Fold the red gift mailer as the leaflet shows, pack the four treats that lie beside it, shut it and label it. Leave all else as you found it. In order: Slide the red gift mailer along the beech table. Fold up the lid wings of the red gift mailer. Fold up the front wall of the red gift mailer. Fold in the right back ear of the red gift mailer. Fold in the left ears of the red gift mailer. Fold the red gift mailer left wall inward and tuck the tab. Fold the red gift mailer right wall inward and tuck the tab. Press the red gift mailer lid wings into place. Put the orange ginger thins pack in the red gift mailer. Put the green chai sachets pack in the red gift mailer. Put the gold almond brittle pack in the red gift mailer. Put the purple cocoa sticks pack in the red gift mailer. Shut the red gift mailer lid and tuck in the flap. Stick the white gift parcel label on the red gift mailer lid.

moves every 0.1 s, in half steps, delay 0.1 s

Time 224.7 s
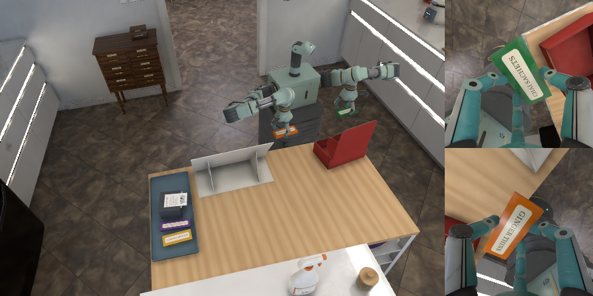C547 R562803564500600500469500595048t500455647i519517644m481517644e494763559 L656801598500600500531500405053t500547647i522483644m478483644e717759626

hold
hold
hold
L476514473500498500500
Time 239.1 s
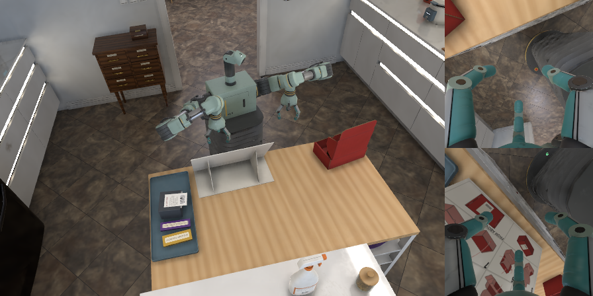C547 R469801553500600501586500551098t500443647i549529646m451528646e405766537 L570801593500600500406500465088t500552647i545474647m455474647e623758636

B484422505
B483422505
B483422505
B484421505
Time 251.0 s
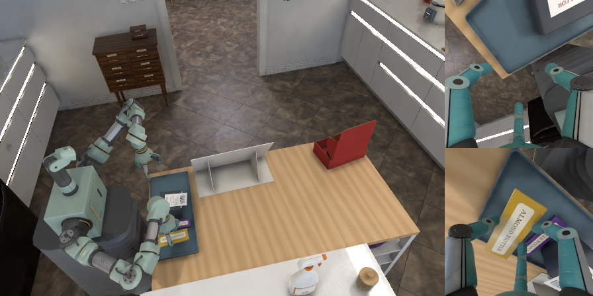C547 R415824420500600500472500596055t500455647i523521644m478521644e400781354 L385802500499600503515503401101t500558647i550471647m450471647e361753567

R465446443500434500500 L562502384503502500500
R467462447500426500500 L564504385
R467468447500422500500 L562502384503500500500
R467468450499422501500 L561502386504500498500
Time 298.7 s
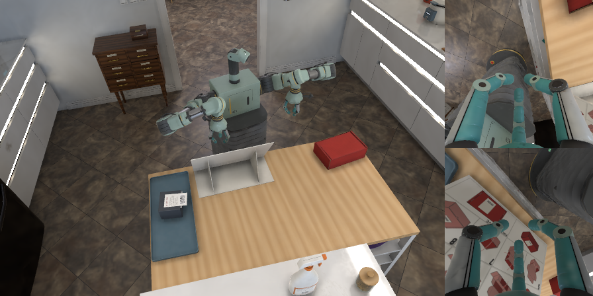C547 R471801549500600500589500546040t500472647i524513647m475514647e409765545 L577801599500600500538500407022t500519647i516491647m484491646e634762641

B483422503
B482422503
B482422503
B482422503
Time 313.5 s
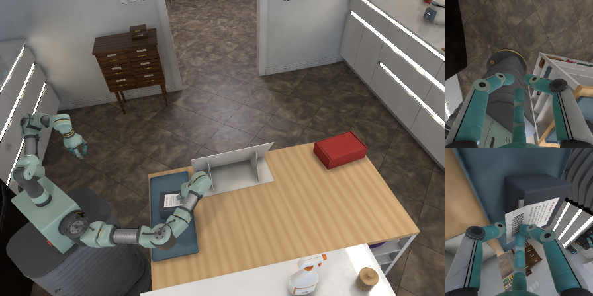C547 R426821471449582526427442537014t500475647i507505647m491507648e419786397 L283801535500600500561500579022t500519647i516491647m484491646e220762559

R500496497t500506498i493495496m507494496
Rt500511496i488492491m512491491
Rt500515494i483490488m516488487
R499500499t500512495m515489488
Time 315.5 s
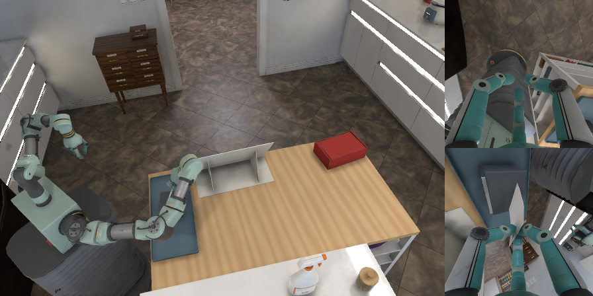C547 R420792470449582526427443537000t500486643i504498645m494501645e417773400 L283801535500600500561500579022t500519647i516491647m484491646e220762559

hold
hold
hold
hold
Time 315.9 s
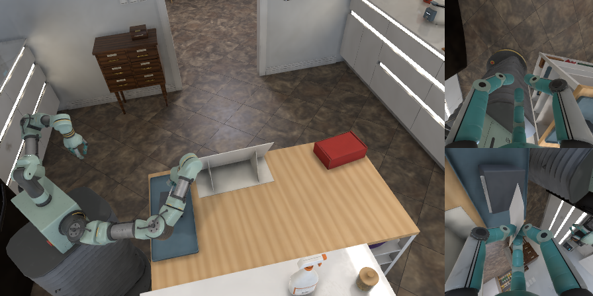C547 R420791470449582526427443537000t500486643i504498645m494501645e417772400 L283801535500600500561500579022t500519647i516491647m484491646e220762559

hold
hold
R497496497
hold
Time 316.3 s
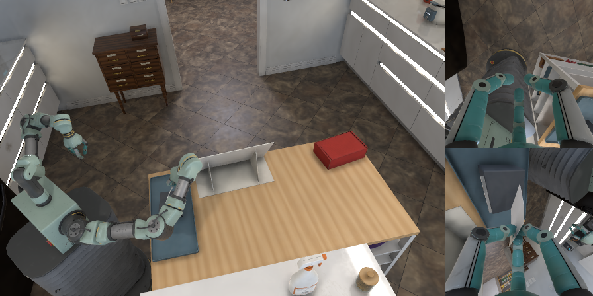C547 R420791470449582526427443537000t500486643i504498645m494501645e417772400 L283801535500600500561500579022t500519647i516491647m484491646e220762559

hold
hold
R490498499498484496500
R483498501497466492500
R473498503495442485500
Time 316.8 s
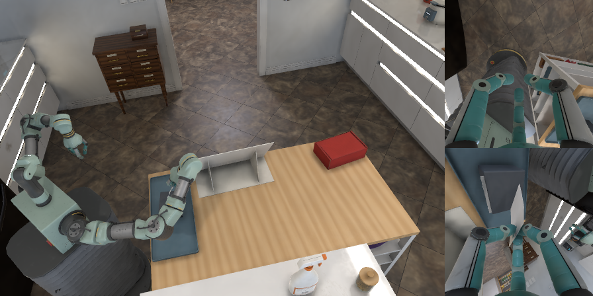C547 R420791470449582525426443536000t500486643i504498645m494501645e417772400 L283801535500600500561500579022t500519647i516491647m484491646e220762559

R466496505496428480500
R458496505497414476500
R454496504500404473500e472420550
R452496500504398471500e470422543
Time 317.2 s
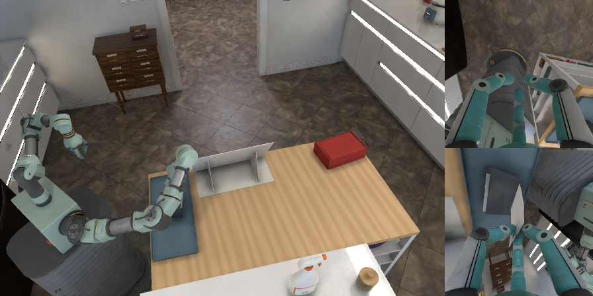C547 R415791470452587504413451507000t500486643i504498645m494501645e415764408 L283801535500600500561500579022t500519647i516491647m484491646e220762559

R452494500508396473500
R452496497511396475500
R452496497514396478500
R452498497519396479500
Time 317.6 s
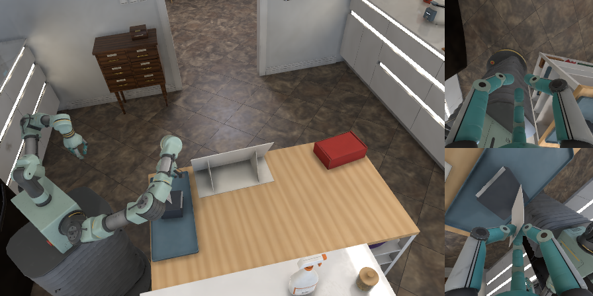C547 R408791470470594484418466454000t500486643i504498645m494501645e410752412 L283801535500600500561500579022t500519647i516491647m484491646e220762559

R453498499522398482500
R452498497525398484500
R453496496526398488500
R454496494527396494500
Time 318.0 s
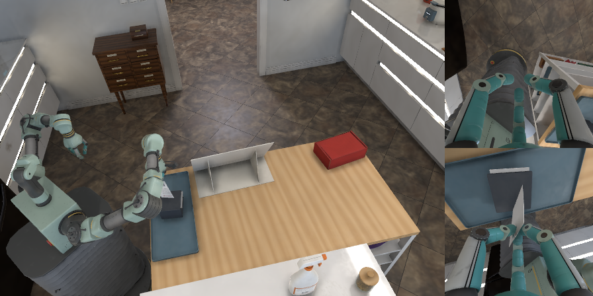C547 R401791470492598483456481412000t500486643i504498645m494501645e409749411 L283801535500600500561500579022t500519647i516491647m484491646e220762559

R456498496527396500500
R456498496521396503500
R456498496516398503500
R456498496509398502500
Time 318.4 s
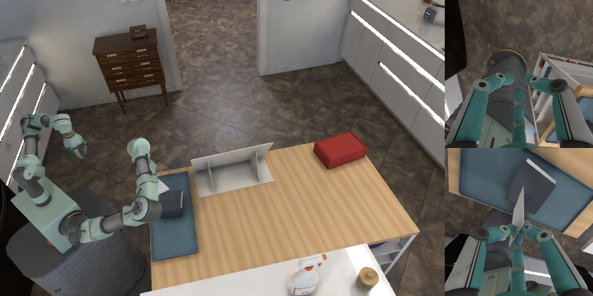C547 R394791470500600496514496401000t500486643i504498645m494501645e409750406 L283801535500600500561500579022t500519647i516491647m484491646e220762559

R457498497504398501500
R456498498500396500500
R456498498499396501500e500498518
R456498498499396501500
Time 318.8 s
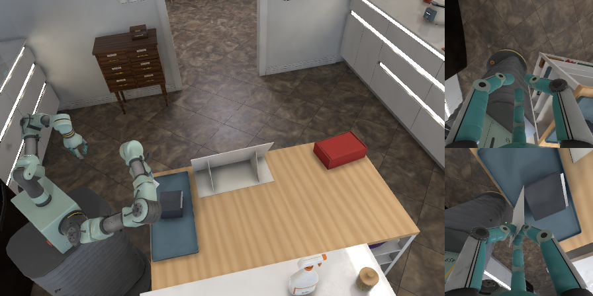C547 R387791470500600500567500426000t500486643i504498645m494501645e409749405 L283801535500600500561500579022t500519647i516491647m484491646e220762559

R456498498499396501500
R457498497500396500500
R457498497500398500500
R459498495501404501500
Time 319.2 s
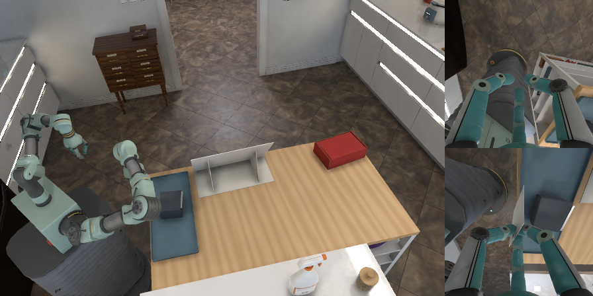C547 R380791470500600500597500477000t500486643i504498645m494501645e408748408 L283801535500600500561500579022t500519647i516491647m484491646e220763559

R462498498501410501500
R467498498499424501500
R474498499500438500500
R483498498500462500500
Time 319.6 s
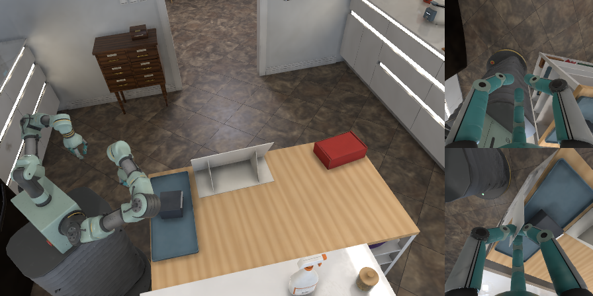C547 R373791469500600500596500529000t500486643i504498645m494501645e408747410 L283801535500600500561500579022t500519647i516491647m484491646e220762559

hold
R497498497500494500500
hold
hold
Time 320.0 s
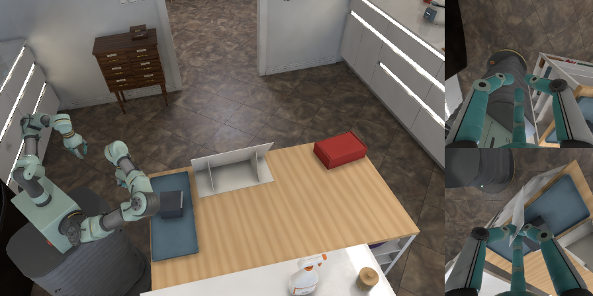C547 R371791469500600500589500545000t500486643i504498645m494501645e408747411 L283801535500600500561500579022t500519647i516491647m484491646e220763559

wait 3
R500498497
hold
hold
B500501499
B501504495
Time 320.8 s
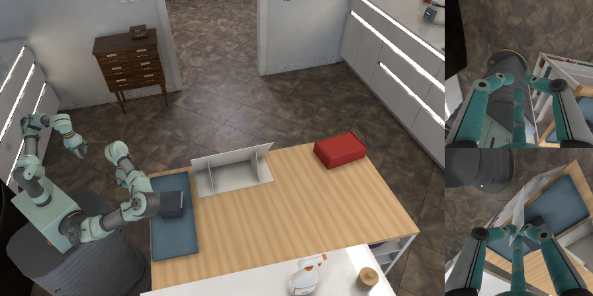C547 R372791469500600500589500545000t500486643i504498645m494501645e408747411 L283801535500600500561500579022t500519647i516491647m484491646e220763559

B501508490
B502513484
B502517478
B503522472
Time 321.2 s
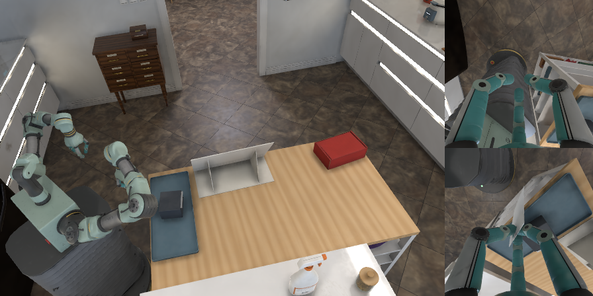C547 R370791469500600500591500542000t500486643i504498645m494501645e405747410 L284801537500600500564500577022t500519647i516491647m484491646e221763563

B504526467
B505531462
R497498500 B506535456
B507538451
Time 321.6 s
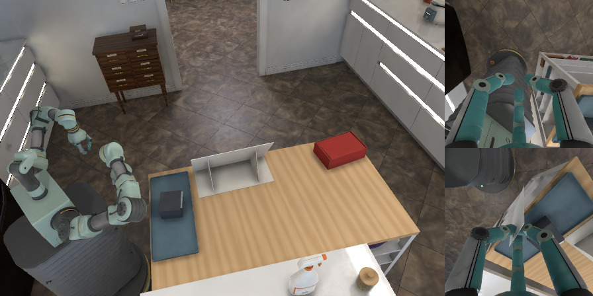C547 R366791468500600500594500533000t500486643i504498645m494501645e395747406 L286801545500600500571500570022t500519647i516491647m484491646e226763576

B508542446
B508546442
B509549438
B509552434
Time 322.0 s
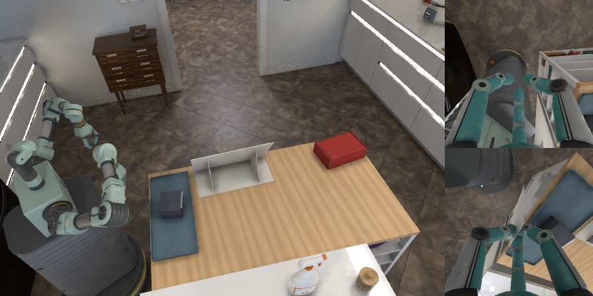C547 R358791468500600500598500518000t500486643i504498645m494501645e378747402 L291801556500600500581500558022t500519647i516491647m484491646e237763595

B510555429
B511558425
B512561423
B513563420
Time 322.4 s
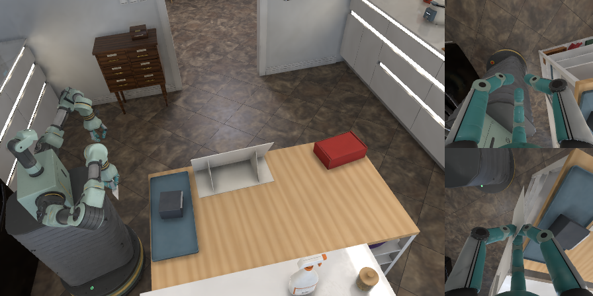C547 R348791469500600500600500497000t500486643i504498645m494501645e355747401 L301801569500600500592500540022t500519647i516491647m484491646e255763618

B514565417
B514566415
B514568413
B514569411
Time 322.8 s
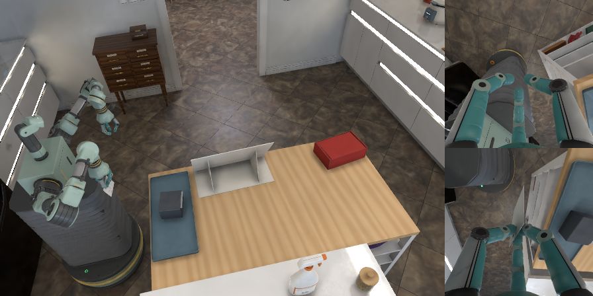C547 R338791474500600500596500474000t500486643i504498645m494501645e329747405 L315801582500600500598500517022t500519647i516491647m484491646e282763640

B515570410
B515571410
B515572409
B515572408
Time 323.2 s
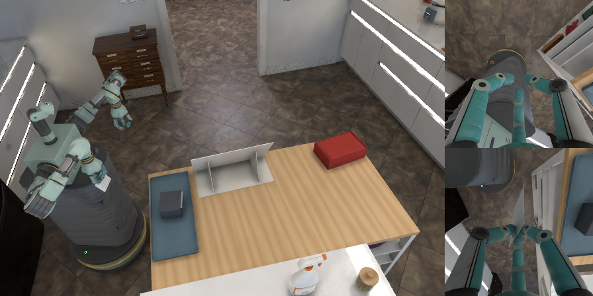C547 R327791481500600500587500450000t500486643i504498645m494501645e302747417 L334801591500600500600500492022t500519647i516491647m484491646e316763656

B515571409
B515570410
B515569411
B514569411
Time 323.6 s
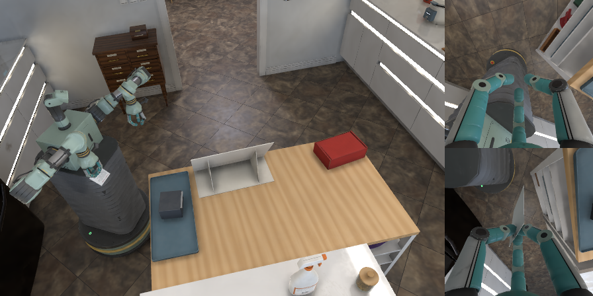C547 R320791491500600500571500429000t500486643i504498645m494501645e278747435 L354801596500600500594500466022t500519647i516491647m484491646e354763662

B514568413
B513566416
B513564419
B512562421
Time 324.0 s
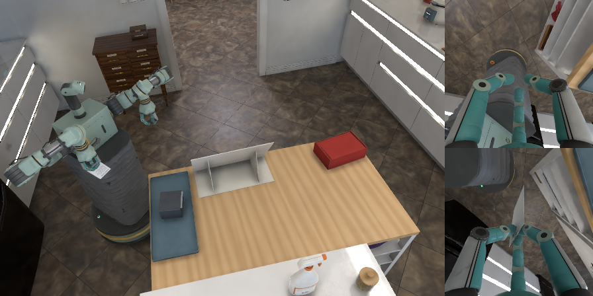C547 R315791502500600500551500414000t500486643i504498645m494501645e261747458 L374801595500600500583500444022t500519647i516491647m484491646e390763659

B512560423
B511557427
B511554431
B510551435
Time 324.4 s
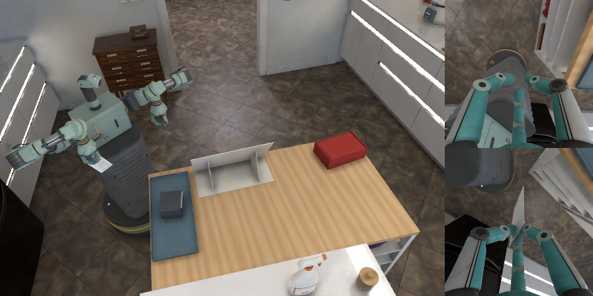C547 R313791512500600500532500405000t500486643i504498645m494501645e251747482 L391801590500600500569500428022t500519647i516491647m484491646e421763649

B509548439
B508544443
B507541448
B506537453
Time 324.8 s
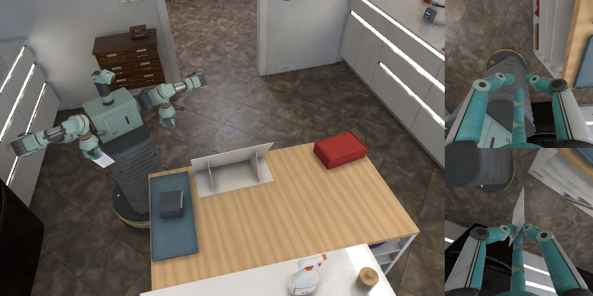C547 R313791520500600500515500401000t500486643i504498645m494501645e246747501 L403801584500600500556500417022t500519647i516491647m484491646e444763636

B505533458
B505529463
B504525469
B503520475
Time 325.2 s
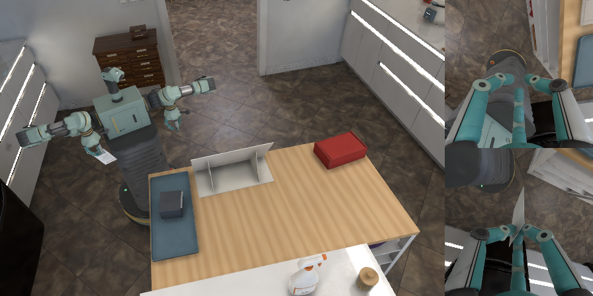C547 R314791525500600500503500400000t500486643i504498645m494501645e245747516 L411801578500600500546500411022t500519647i516491647m484491646e458762625

B502515480
B502511485
B501507491
hold
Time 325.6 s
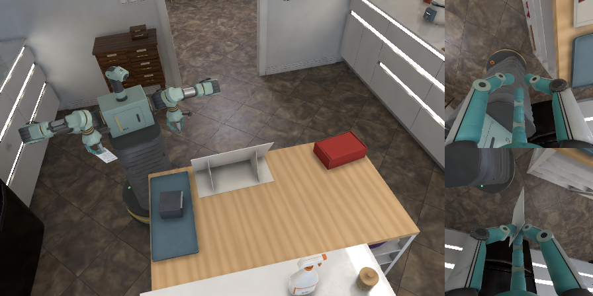C547 R314791528500600500498500400000t500486643i504498645m494501645e245747523 L414801575500600500541500409022t500519647i516491647m484491646e464762619

hold
hold
hold
hold
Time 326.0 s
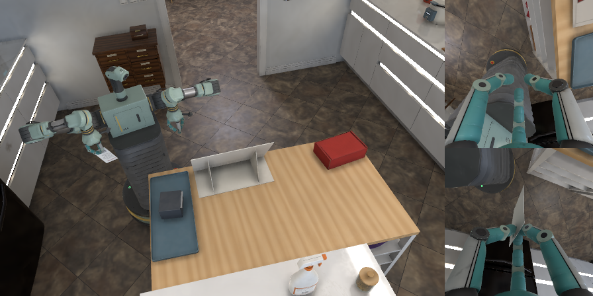C547 R314791528500600500498500400000t500486643i504498645m494501645e246747523 L414801575500600500540500409022t500519647i516491647m484491646e465763619

hold
hold
B501503500
B502507500
B503513499
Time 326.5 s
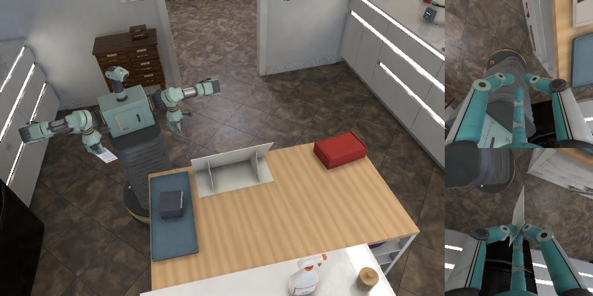C547 R314791528500600500498500400000t500486643i504498645m494501645e246747523 L414801575500600500541500409022t500519647i516491647m484491646e465763619

B504518499
B505523499
B506527499
B507531498
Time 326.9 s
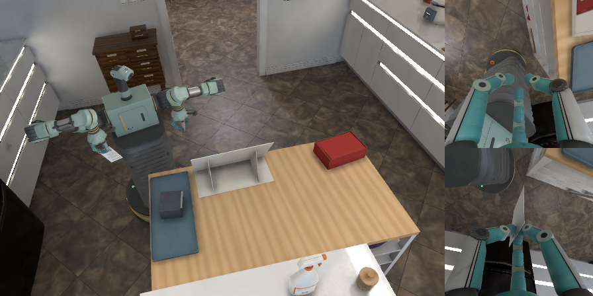C547 R322791529500600500497500400000t500486643i504498645m494501645e253747525 L422801576500600500540500408022t500519647i516491647m484491646e472763620

B508536498
B509540498
B510544498
B510548498
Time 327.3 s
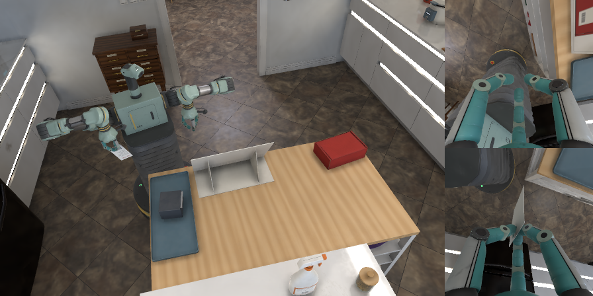C547 R336791532500600500497500400000t500486643i504498645m494501645e266747528 L437801579500600500540500408022t500519647i516491647m484491646e486763622

B511552498
B512556497
B514559497
B514562497
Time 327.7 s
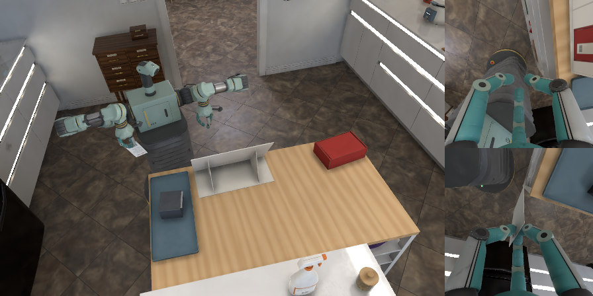C547 R358791537500600500496500400000t500486643i504498645m494501645e287747533 L458801583500600500539500408022t500519647i516491647m484491646e507762625

B515565497
B515568497
B516570497
B516572496
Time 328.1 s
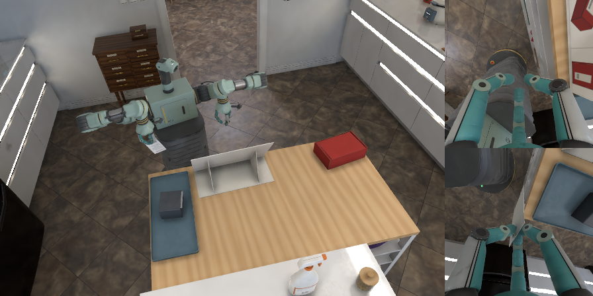C547 R384791542500600500495500400000t500486643i504498645m494501645e312747538 L485801587500600500538500408022t500519647i516491647m484491646e534763628

B516574496
B517575496
B517576497
B517577496
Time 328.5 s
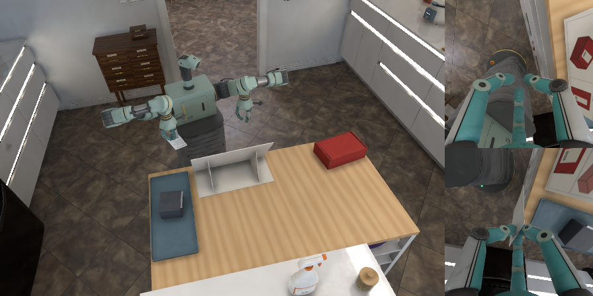C547 R414791547500600500494500400000t500486643i504498645m494501645e342747545 L515801591500600500537500407022t500519647i516491647m484491646e564763632

B517578496
B518578496
B518577497
B518577497
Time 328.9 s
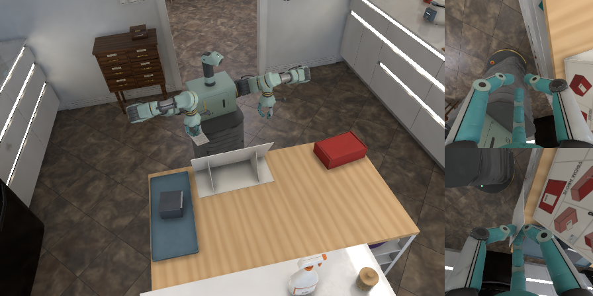C547 R445791553500600500493500400000t500486643i504498645m494501645e373747551 L547801596500600500536500407022t500519647i516491647m484491646e596763636

B517576496
B517575496
B516574496
B516573497
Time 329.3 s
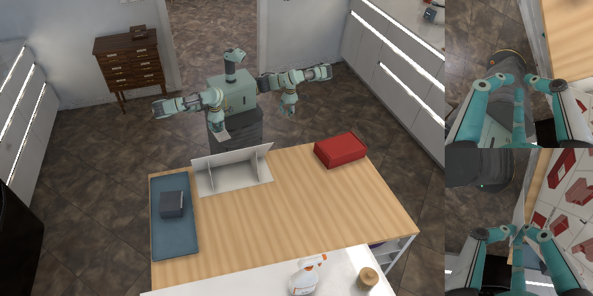C547 R476791558500600500492500400000t500486643i504498645m494501645e404747557 L578801599500600500535500406022t500519647i516491647m484491646e628763639

B516571497
B516568497
B515565496
B514563497
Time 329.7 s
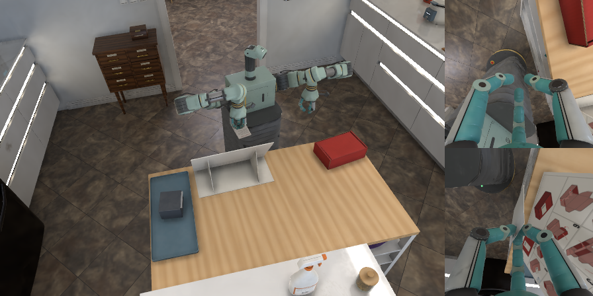C547 R505791562500600500491500400000t500486643i504498645m494501645e433747562 L608801603500600500534500406022t500519647i516491647m484491646e658763642

B513560497
B512557497
B512553497
B511549498
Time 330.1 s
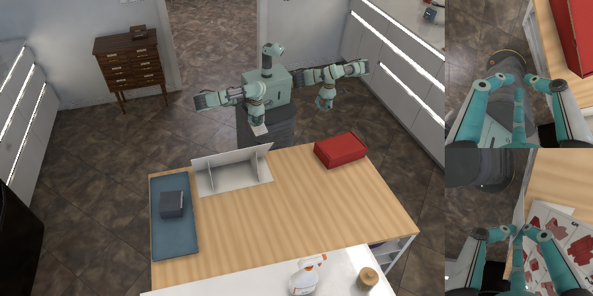C547 R528791566500600500490500400000t500486643i504498645m494501645e457747566 L632801606500600500534500406022t500519647i516491647m484491646e683763645

B510545498
B509541498
B509537498
B507532499
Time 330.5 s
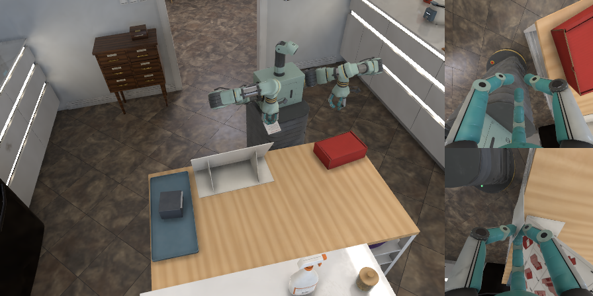C547 R546791568500600500490500401000t500486643i504498645m494501645e476747569 L650801607500600500533500406022t500519647i516491647m484491646e702762646

B506528499
B505523499
B504519499
B503514499
